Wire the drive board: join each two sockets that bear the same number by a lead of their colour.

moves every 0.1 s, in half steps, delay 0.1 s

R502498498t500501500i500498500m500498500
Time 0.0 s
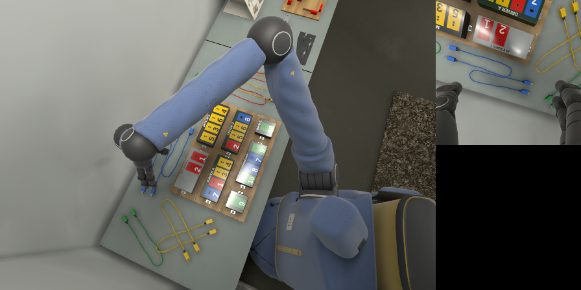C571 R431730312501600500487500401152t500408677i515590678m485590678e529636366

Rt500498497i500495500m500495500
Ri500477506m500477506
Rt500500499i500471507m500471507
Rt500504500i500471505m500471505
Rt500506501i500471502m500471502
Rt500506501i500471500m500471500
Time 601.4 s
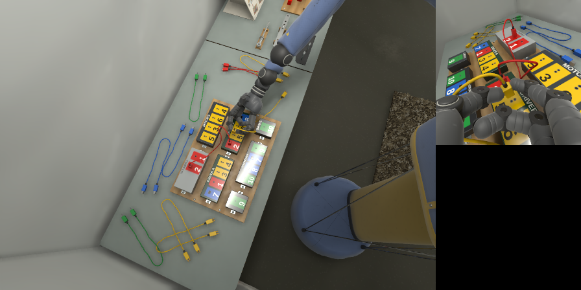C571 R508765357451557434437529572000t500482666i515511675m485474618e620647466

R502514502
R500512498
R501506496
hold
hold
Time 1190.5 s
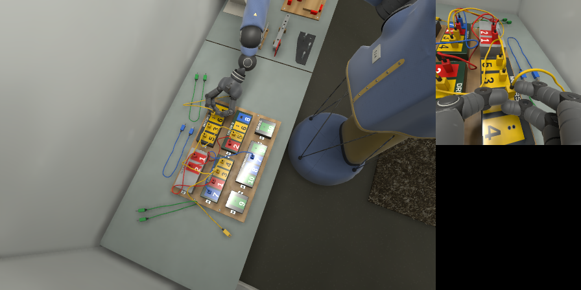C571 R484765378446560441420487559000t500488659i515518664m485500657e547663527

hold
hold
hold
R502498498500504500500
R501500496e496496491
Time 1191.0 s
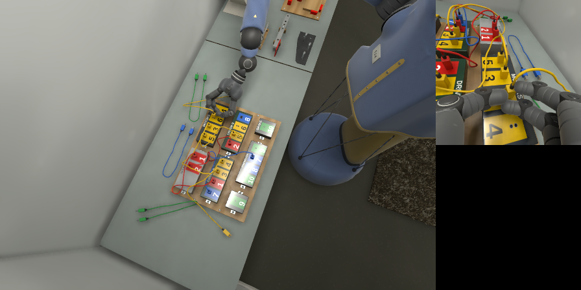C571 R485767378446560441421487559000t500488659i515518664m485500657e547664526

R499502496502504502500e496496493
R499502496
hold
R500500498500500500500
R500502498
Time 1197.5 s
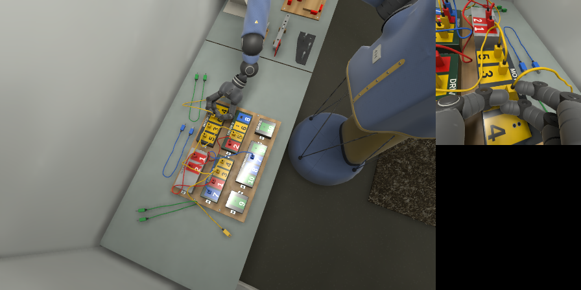C571 R484771378443565450425484564000t500489658i515519664m485498657e543661518

hold
R500512500
R500514500
R500516500
R500518500
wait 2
R500520500
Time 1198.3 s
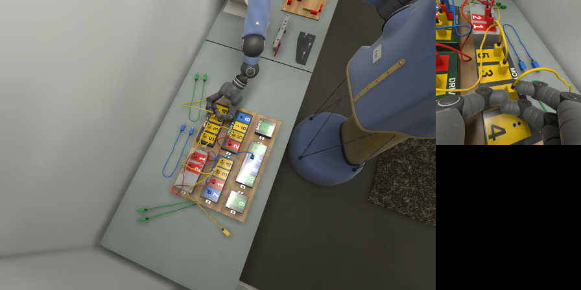C571 R484771378442566452426482564000t500489658i515519664m485498657e543660516

hold
R500522500
R500524500
hold
hold
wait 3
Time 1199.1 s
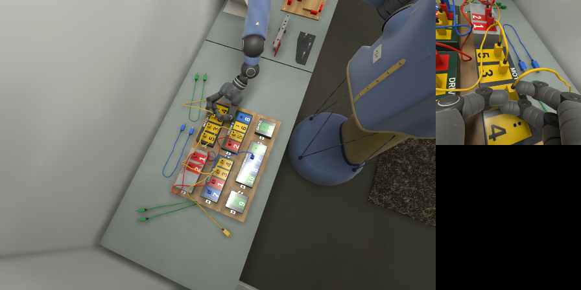C571 R484771377442566452426482564000t500489658i515519663m485498657e543660516

hold
hold
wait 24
R498524500e496512501
R500526500e496512503
R500528500e496514503
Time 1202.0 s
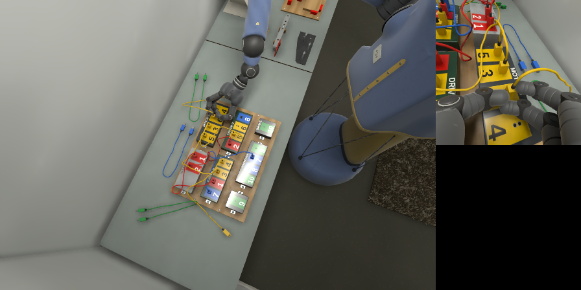C571 R484771377442566452426482564000t500490657i515519663m485497656e543660516

Re496514501
R498526502501500496500
hold
hold
R500524500
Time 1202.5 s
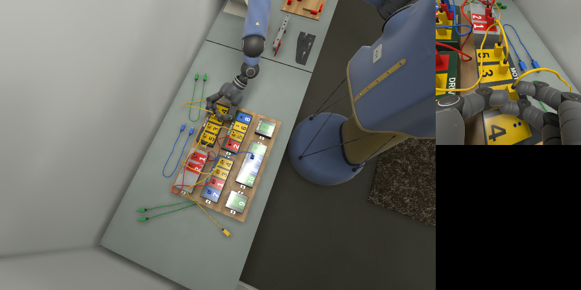C571 R484771377442566452425482564000t500490657i515520663m485497656e543659516

R500522500
R500520500
R500518502
R500516502
R500514500
R500512500
R500508500
R500506500
R500504500
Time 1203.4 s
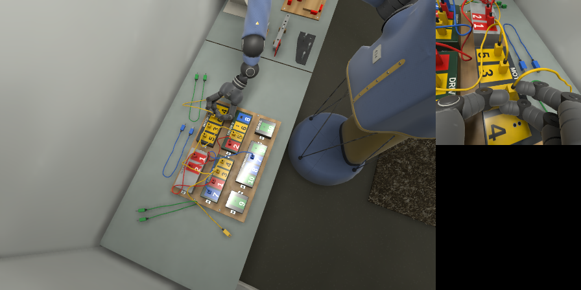C571 R484771378443566452425482564000t500490657i515519663m485497656e543659515

R500502500
R500500500
hold
hold
R500502500
R500504500
R500506500
hold
R500508500
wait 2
Rt500515490i500477488m500496496
Rt500503496i500488492m500508500
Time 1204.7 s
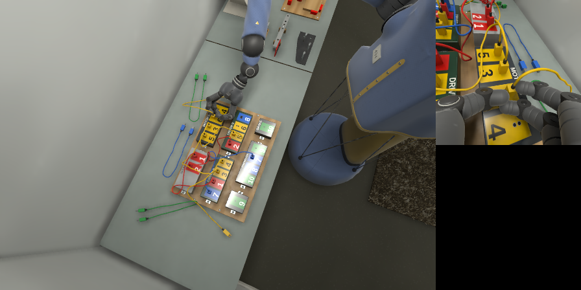C571 R484771378443566452425483564000t500490658i515519664m485497656e543659516

Rt500490501i500500496m500517502
Rt500485503i500505497m500524504
Rt500483504i500507498m500521504
Rt500491501i500507500
Rt500497499i500504499m500508501
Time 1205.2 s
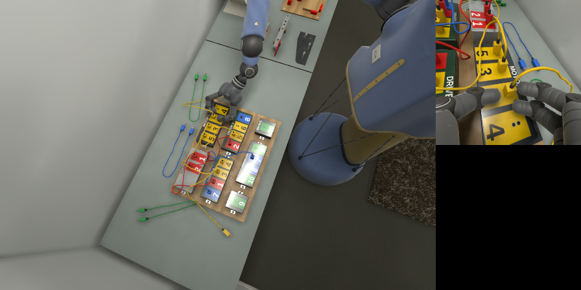C571 R484772378443567452425483564024t500475660i515523660m485519659e543659516

Ri500501500m500506501
Rt500501499i500499500
Rm500503501
hold
hold
R509484514
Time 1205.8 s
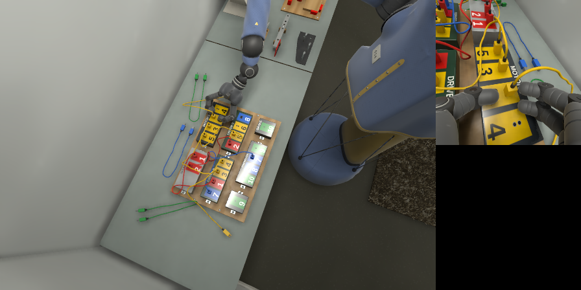C571 R484772378443567452425483564028t500474658i515524660m485526660e543659516

R516468529500500498500m500500501
R529444541502506487500m500498500
R537434541507510474500e535420511
R541442541512518461500
R541468539519524451500
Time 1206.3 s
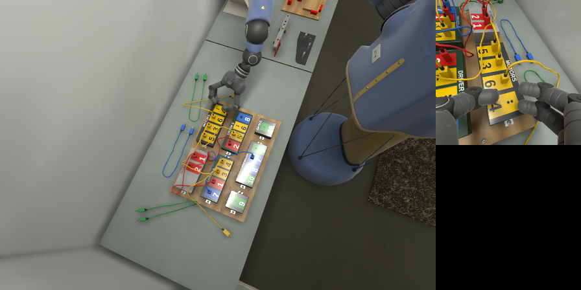C571 R490761387449574456427490567028t500474658i515524660m485525661e549649521

R537492541522528447500
R533508542524530448500
R531516543526532448500e486468429
R533522540528532449500
R535528542530532455500
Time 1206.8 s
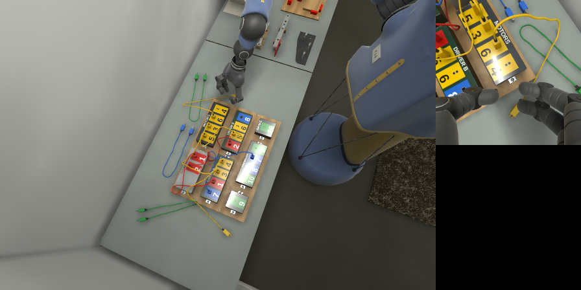C571 R499762400480596482445504584028t500474658i515524660m485525661e550635511

R535532542527528464500
R532530538520518476500
R526522529
R516512517
hold
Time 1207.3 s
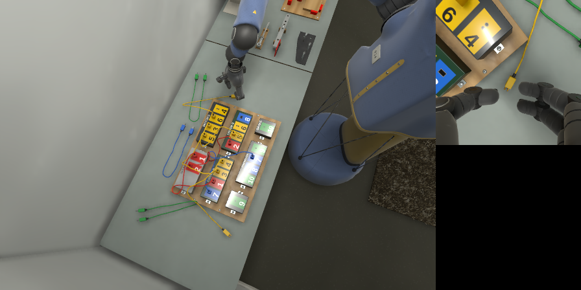C571 R507769410500600499460501592028t500474658i515524660m485525661e547635501

hold
hold
hold
hold
R500524502500506500500m500499499
